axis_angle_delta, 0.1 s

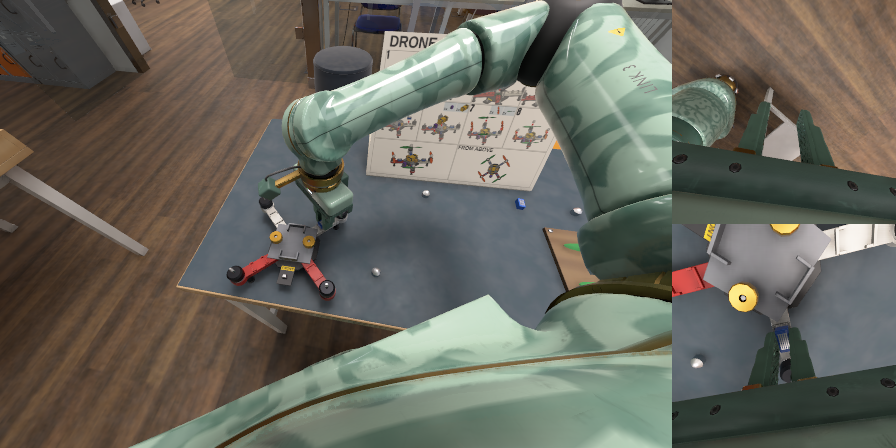R 405 -88 55, 0 1 -100, 96 28 1, 13. L 437 520 121, 0 0 -100, 100 3 0, 31. Base. Head -20 57. Camera 156 -23 438, 51 -19 -84, -34 -94 0

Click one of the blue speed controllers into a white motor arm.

right position: 0.3 -0.3 -0.3; rotation: -0.98 -0.11 0.14 0.4; gripper: 0.0
left position: 0.0 -0.1 0.0
base: 0.0 0.0 0.0
